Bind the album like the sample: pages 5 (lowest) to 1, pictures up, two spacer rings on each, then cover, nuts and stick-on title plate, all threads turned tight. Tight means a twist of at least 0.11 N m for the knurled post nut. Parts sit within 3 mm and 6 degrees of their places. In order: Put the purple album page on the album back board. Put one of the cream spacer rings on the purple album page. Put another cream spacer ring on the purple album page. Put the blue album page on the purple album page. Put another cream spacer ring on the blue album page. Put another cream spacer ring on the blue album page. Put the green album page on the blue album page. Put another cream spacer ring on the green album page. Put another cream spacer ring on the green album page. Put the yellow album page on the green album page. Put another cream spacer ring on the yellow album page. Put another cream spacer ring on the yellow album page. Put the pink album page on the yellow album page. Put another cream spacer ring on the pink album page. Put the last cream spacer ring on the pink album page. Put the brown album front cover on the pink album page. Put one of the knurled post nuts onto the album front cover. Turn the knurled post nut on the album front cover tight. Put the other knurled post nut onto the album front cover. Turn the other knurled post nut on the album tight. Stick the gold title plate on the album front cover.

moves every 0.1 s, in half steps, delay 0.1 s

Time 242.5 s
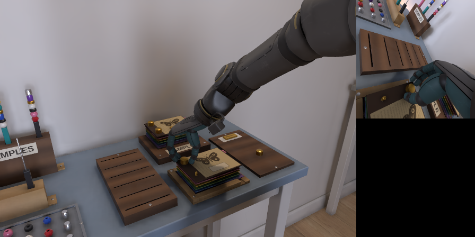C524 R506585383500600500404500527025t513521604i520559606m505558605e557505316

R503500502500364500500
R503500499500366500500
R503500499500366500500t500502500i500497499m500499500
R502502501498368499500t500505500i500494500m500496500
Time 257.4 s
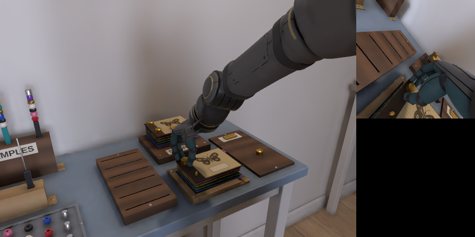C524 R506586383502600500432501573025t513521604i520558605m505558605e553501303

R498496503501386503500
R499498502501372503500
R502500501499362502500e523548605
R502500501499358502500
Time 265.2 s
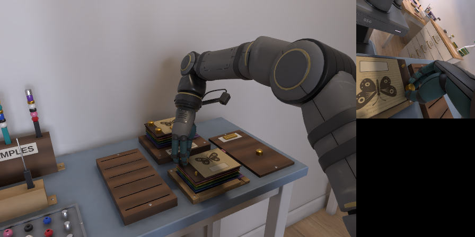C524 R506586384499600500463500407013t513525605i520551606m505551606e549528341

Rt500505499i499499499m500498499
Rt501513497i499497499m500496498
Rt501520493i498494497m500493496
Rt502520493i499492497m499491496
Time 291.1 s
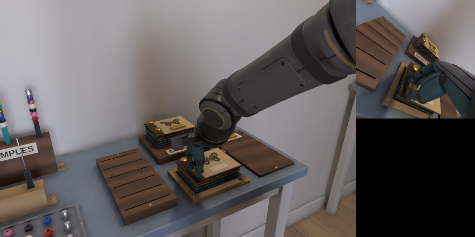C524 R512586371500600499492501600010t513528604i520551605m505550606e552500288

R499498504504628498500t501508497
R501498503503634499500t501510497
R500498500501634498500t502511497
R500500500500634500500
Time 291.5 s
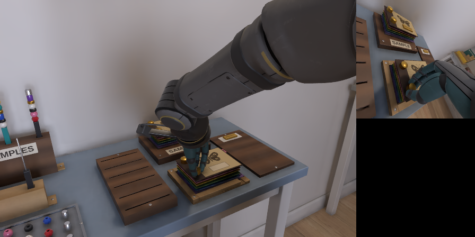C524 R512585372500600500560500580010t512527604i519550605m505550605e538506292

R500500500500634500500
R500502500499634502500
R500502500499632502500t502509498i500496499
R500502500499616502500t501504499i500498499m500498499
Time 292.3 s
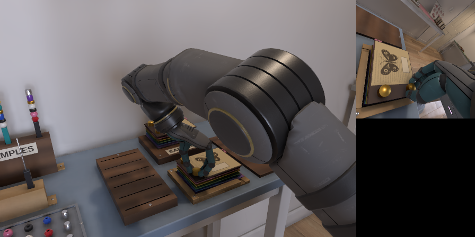C524 R512585372501600500594500466014t512526605i519552605m505552606e523526310

Rt500496500i500504500m500505500
Rt501495500i501504500m500506500
Rt501497500
Ri500502500
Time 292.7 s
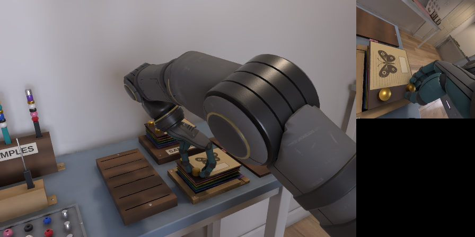C524 R512586372500600500593500464023t512522605i520556605m505557605e523526311

R500500500500494500500i500501500
R500500500500480500500i500501500
R500500500500456500500
R503500499500422500500
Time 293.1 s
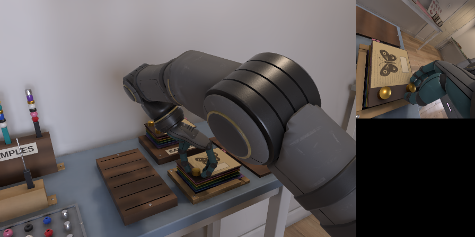C524 R512586372500600500596500473025t512521604i520558605m505558605e523525309

R503500499500392500500
R501498498500374500500
R500498500500368500500
R500498500500368500500
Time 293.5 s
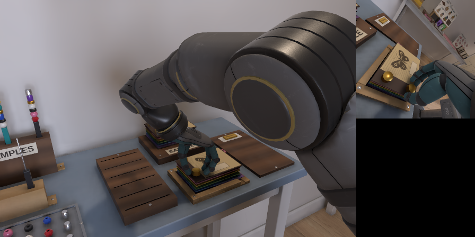C524 R512586372500600500589500545025t512521604i520558605m505558605e529513297

R500500500500368500500
R500500500500368500500
R500500500499368502500
R500500500499366502500
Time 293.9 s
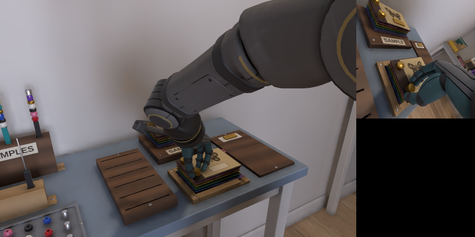C524 R512586372500600499534500594025t513521604i520558605m505558605e543503289

R500500500499374502500
R500500500502392501500
R501500503502412501500
R501498503502424501500
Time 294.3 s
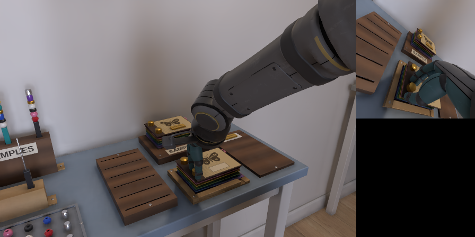C524 R512586371500600499478501598025t513521604i520558605m505558605e554500287

R502498504500426500500e529500517
R501498503500426500500
R501498503500424500500
R499498502499420502500e526506537
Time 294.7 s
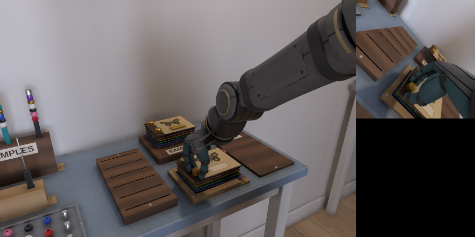C524 R513586371501600499441501581025t513521604i520558605m505558605e558500290

R499498502501406503500
R501498503501388503500
R501498503501372503500
R501498503501366503500
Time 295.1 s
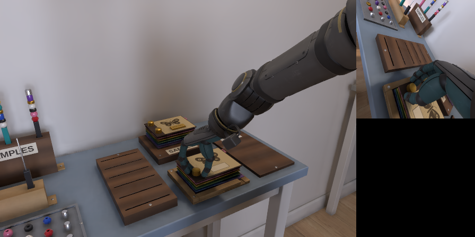C524 R512586371501600500406501535025t513521604i520558605m505558605e562503300

R501500503500366500500
R502500501500366500500
R502502501500368500500
R503502499498368499500t500503500i500498500m500497500
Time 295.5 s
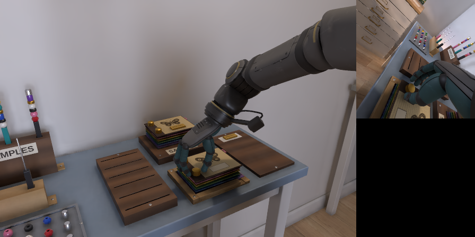C524 R512585372500600501409500460025t513521604i520558605m505558605e562512317

R502500501498368499500t500505500i500495500m500495500
R502500501498372499500t500505500m500495500
R502500501498388499500t500504500i500495500m500494500
R500500500498414499500t500504500i500495500m500494500
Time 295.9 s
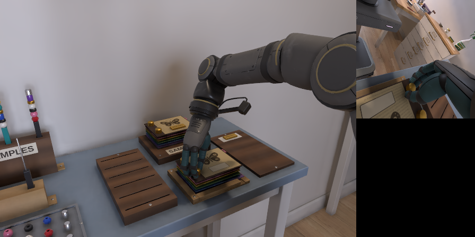C524 R512586372500600500459500409015t513526605i520553605m505553606e556526329

R501498498500446500500t500504500i500495500m500494500
Rt500502499i500499499m500499499
Rt500506498i499498499m500498498
Rt500510496i499497498m500497497
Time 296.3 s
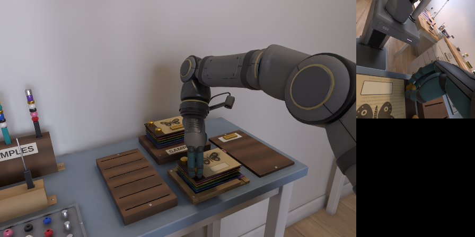C524 R512586372500600500482500402012t513527605i520551605m505551605e552529330

Rt500511497i499496499m500495498
R500498500i499495499
hold
hold
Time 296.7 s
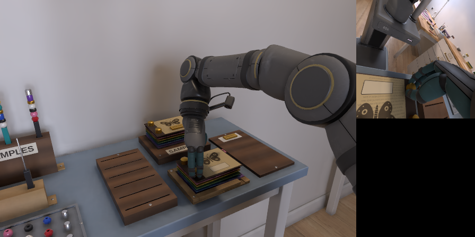C524 R512586372500600500482500402010t513528604i520551605m505550605e552529330

R500498500500516500500
R500498500500536500500t500508497i499496498m500496498
R500498500500572500500t500507498i500497499m500497499
R500498500500600500500
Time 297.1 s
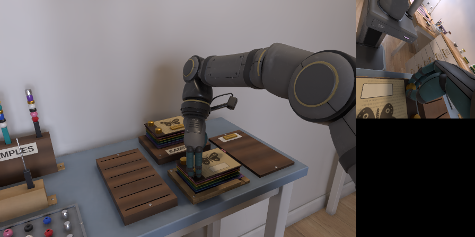C524 R512586372500600500466500406011t512528604i520551605m505550605e554527329

R500498500500622500500
R500498500500630500500i499497499
R500498500500634500500
R500498500500634500500
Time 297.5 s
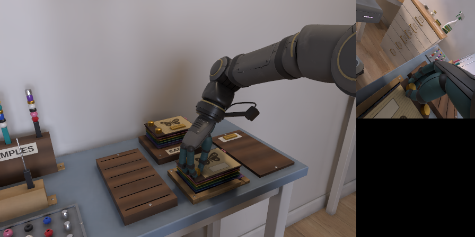C524 R512586372501600500413500452011t512527604i520551605m506550605e562514319

R500498500500634500500t501509497i499497499m500496498
R500498500502632501500t501510497i499496499
R502500501502632501500t502511497m499495498
R502500501502628501500
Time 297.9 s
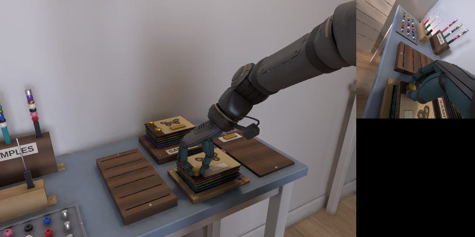C524 R512586372500600500403500526011t512527604i520551605m506550605e563504303

R502500501500616500500
R502498501501598498500m500495498
R502498501500586500500t501508497m500496498
R500498500500578500500t501506498i499497499e476494464
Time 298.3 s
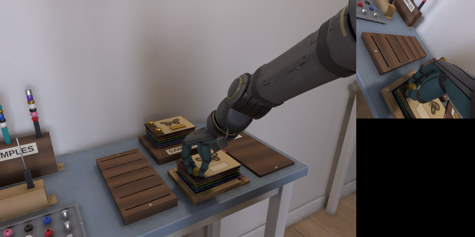C524 R513586371501600500436501576010t513528604i520551605m505550605e560500292

R499498502502576501500
R497498501502574501500i499496499m500497499
R499498502502576501500e468502486
R499498502500588500500t501508498m500496499
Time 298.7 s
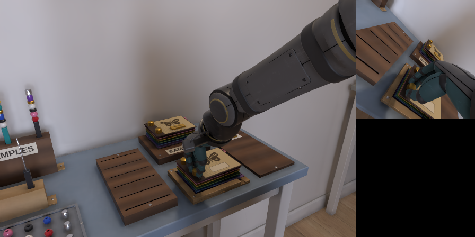C524 R512586371500600499478501598011t513528604i520551605m505551605e556500288

R499498504501602498500i499495498
R499498504501618498500m500495498
R502498504503628499500t501510497
R501498503503632499500
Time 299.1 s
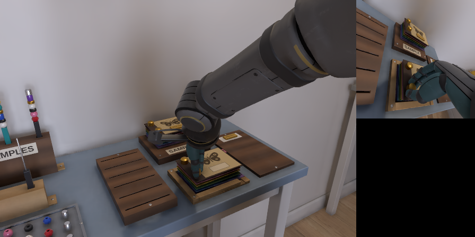C524 R512586372500600499533501594010t513527604i520550605m505550605e546502289

R502498501501634498500
R500500500501634498500
R500500500500634500500
R500502500500634500500
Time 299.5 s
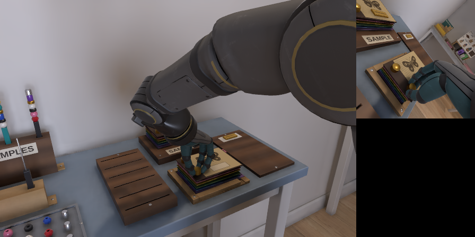C524 R512585372500600501589499545010t512528604i520551605m505550605e531511296

R500502500499632502500t501509497
R500502500499618502500t501504499i500498499m500498499
R500500500499596502500t500499500i500501500m500501500
R500500500497564501500t500499500
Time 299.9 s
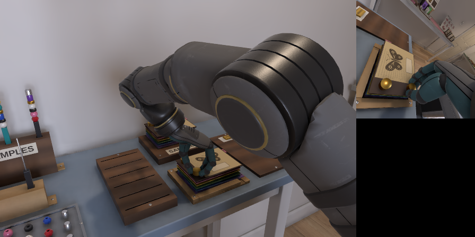C524 R512586372500600501597500478012t512527604i520551605m505551605e523523307

Rt500498500i500502500m500502500
Rt500498500i500502500m500502500
R502500501500502500500t500496500i500504500m500504500
Rt501496500i500504500m500506500
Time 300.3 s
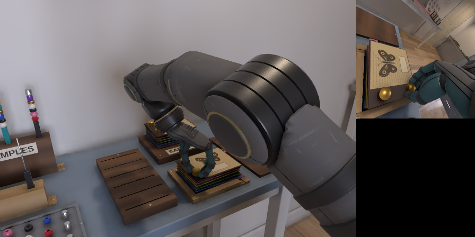C524 R512586372500600500593500464017t512524604i520554605m505554606e523526311

Ri500504500
hold
R500498500500496500500
R500500500500482500500
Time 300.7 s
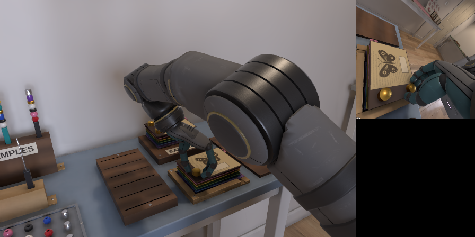C524 R512586372501600500593500464024t513521604i520558605m505558606e523526311

R500500500500458500500
R503500499499424502500
R503498499499394502500
R503498499500376500500
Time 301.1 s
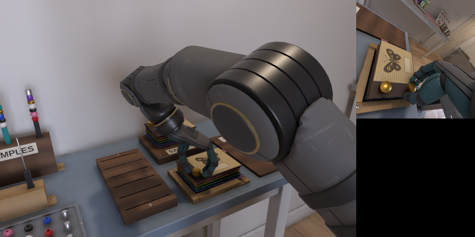C524 R512586372500600500600500498025t513521604i520558605m505558606e525520304

R500498500500368500500
R500500500500368500500
R500500500500368500500
R500500500500368500500
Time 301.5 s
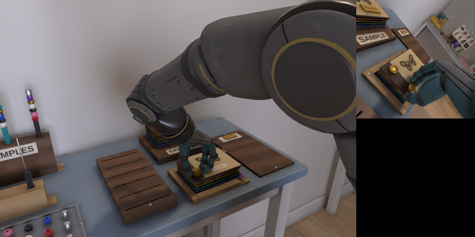C524 R513586372500600500574500567025t513521604i520558605m505558606e535507293

R500500500500366500500
R500500500500366500500
R500502500499372502500
R500500500499392502500
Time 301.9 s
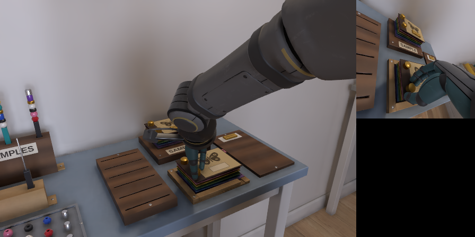C524 R512586371501600499507501600025t513521604i520558605m505558606e550501288

R501498503501412503500
R501498503502424501500
R501498503502428501500m501500500e529498515
R502500501501428498500
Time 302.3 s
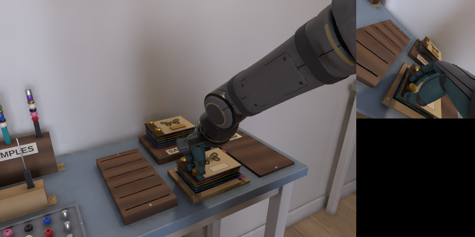C524 R512586371500600499460501592024t513521604i520558605m505558605e556500288

R501498503500428500500
R501498503500426500500e524506533
R498498503499412502500
R501498503501394503500
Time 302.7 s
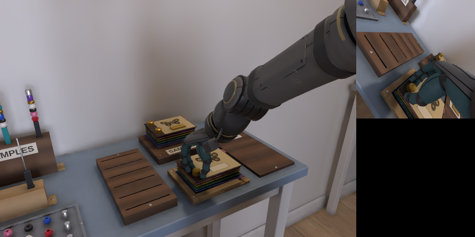C524 R513586371501600500426501568025t513521604i520558605m506558605e560501293

R499498502501378503500
R501498503501368503500
R501500503499366502500
R503500502500366500500
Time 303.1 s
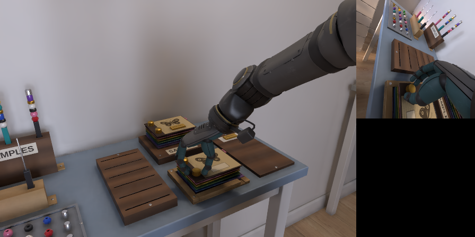C524 R512586372500600500400500503025t513521604i520558605m506558605e563506307

R502502501500368500500
R503500499500368500500t500501500m500499500
R501502498498368499500t500505500i500496500m500495500
R502500501498368499500
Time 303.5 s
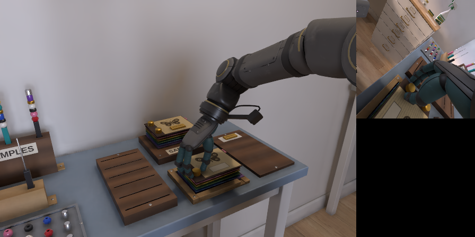C524 R512586372500600501426500433022t513522604i520557605m506557605e560518323

R500500500498382499500t500504500i500496500m500495500
R500498500498404499500t500504500i500496500m500494500
R500498500498438499500t500504500i500496500m500495500
R500498500500468500500t500499500i500496500
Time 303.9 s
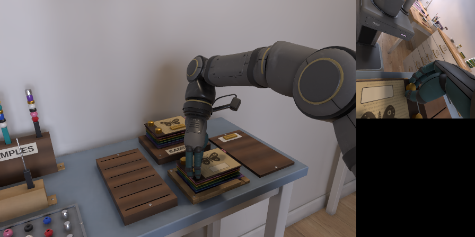C524 R512586372500600500477500403013t513526605i520552605m506551606e552529330

Rm499500499
Rt500505498i499499499m499497498
Rt500510498i499497499m499495498
hold
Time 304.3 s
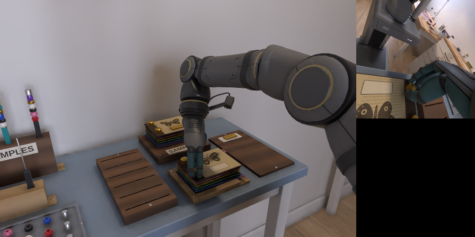C524 R512586372500600500481500402011t513527604i520552605m505550605e552529330

Rt501508498
hold
R500500500500504500500
R501500498500518500500
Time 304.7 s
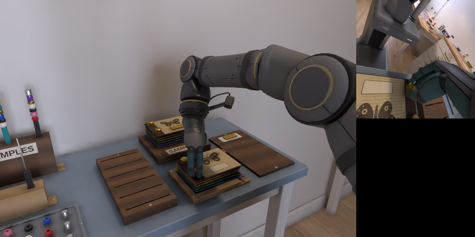C524 R512586372500600500481500402011t513527604i520552605m505549605e552529330

R501500498500542500500
R501500498500576500500
R502498501500606500500
R502498501500624500500i499496499
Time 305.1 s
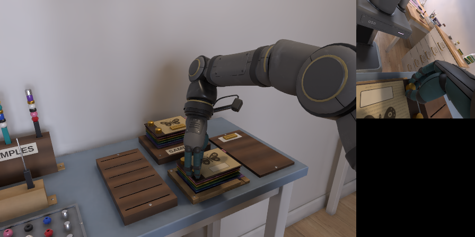C524 R512586372500600500449500414011t513527604i520551605m505549605e557523327

R502498501500632500500t501510497m500495498
R500498500500632500500i499495498
R500498500500632500500t501511497
R500500500500632500500
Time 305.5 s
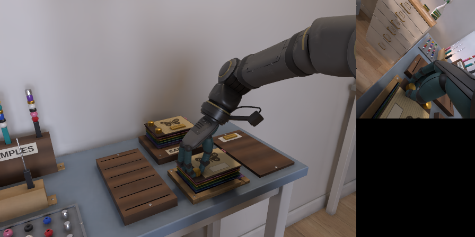C524 R512586372501600500404501473010t512527604i519551605m505549605e563510314

R502500501502634501500
R502500501502634501500
R502498501502628501500
R502500501500612500500
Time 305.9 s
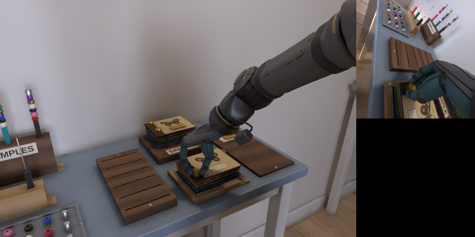C524 R512586372500600500412500547010t512527604i520551605m505549605e562502298

R502500501500594500500
R500500500500582500500
R500500500500578500500e475494466
R497498501500576500500
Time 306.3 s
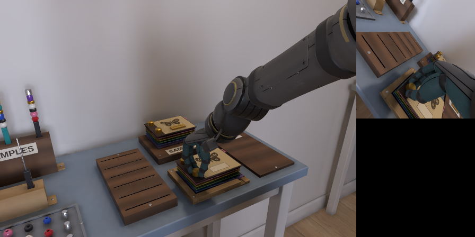C524 R513586371501600499446501584010t512528604i520552605m505549605e559500290

R497498501500574500500
R499498502500578500500e466502487
R501500503503590499500
R501498503503606499500
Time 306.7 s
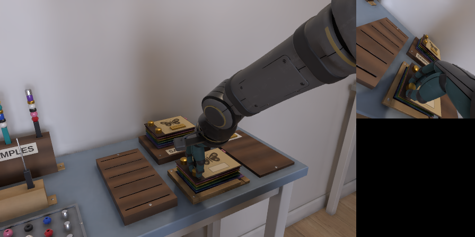C524 R512586371500600499486501599010t512528604i520551605m505549605e553500288

R499498504504622498500
R499498504501630498500
R501498503501634498500t502510497m500494497
R502500501500634500500
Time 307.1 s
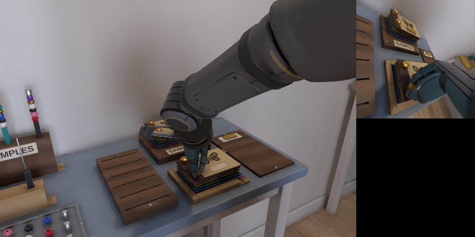C524 R512586372500600500561500579010t512527605i519551605m505549605e541504290

R500500500501634498500
R500502500498634499500
R500502500498634499500
R500502500497632501500t502509497i500497499m500496498
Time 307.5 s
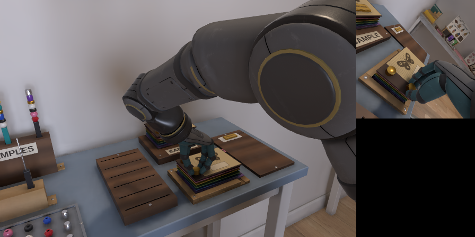C524 R512585372500600501599500515010t512527605i519551605m505549605e527515299

R500502500499616502500t501504499i500499500m500498499
R500502500497592501500t500499500i500501500m500501500
R501502498497558501500t500499500i500501500m500501500
Rt500498500i500502500m500502500
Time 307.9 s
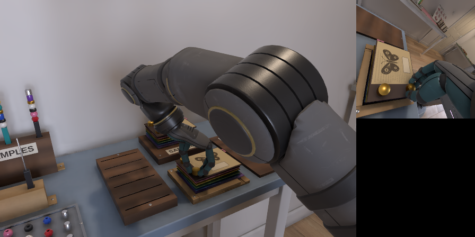C524 R512586372501600501595499468014t511525605i520552605m505551605e523525309

Rt501498500i500503500m500502500
Rt501495500i500505500m500506499
Rt501496500m500506500
hold
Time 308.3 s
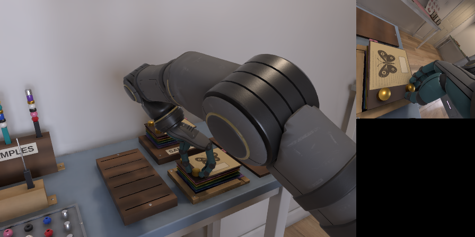C524 R512586372501600500593499464023t512521605i520557605m505557605e523526310

Ri500502500
R502500501500494500500m500501500
R502498501500480500500
R502496501500452500500
R500496500500418500500
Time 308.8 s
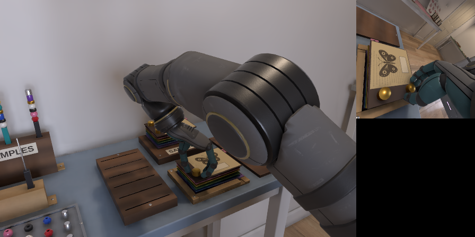C524 R512586372501600500595499469025t512520605i520558605m505558605e523525308

R500498500500388500500
R500498500500372500500
R502498501500366500500
R500500500500366500500
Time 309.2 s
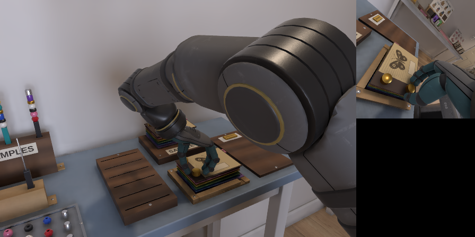C524 R512585372500600500596500530025t512520605i520558605m505558605e529512297

R500500500500366500500
R500500500500366500500
R500500500499366502500
R501500498499366502500
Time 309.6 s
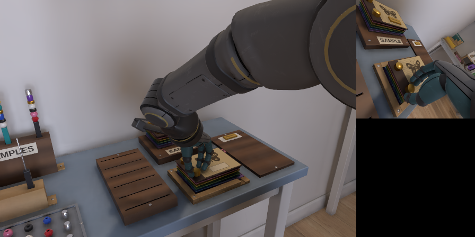C524 R512585372500600500548500588025t512520605i520558605m505558605e544503289

R501502498499374502500
R500500500500394500500
R501498503502412501500
R499498504502426501500e531498511
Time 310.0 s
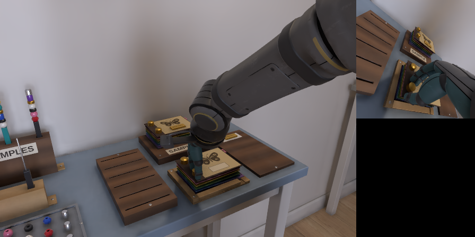C524 R512586371500600499481501598025t512520605i520558605m505558605e554500287

R502498504500428500500
R502498504500428500500
R501498503500424500500e523504530
R499498502501420503500
